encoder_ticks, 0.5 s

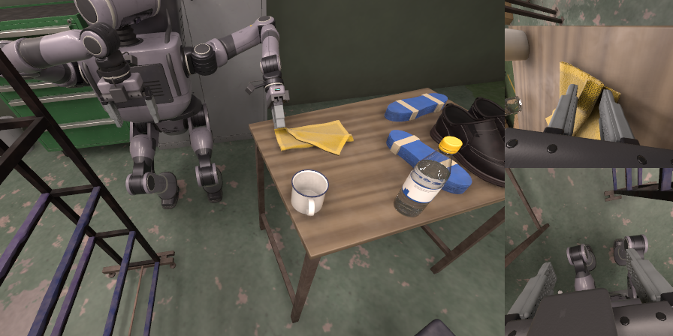R joints 118 -4 -89 69 -63 98 -105, 399 60 872, 0 0 -100, 0 -100 0, 94. L joints 72 122 -76 131 83 -39 109, 352 487 757, 71 1 -71, -71 -2 -71, 31. Torso joints 110. Camera 1018 329 1238, -70 6 -71, 13 99 -5
3392,2001,1031,2834,1330,3167,858,94,2864,3431,1186,3538,2996,1604,3284,31,110

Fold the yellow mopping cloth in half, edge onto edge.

3391,2000,1031,2832,1330,3167,857,94,2872,3457,1271,3502,3145,1505,3141,30,110
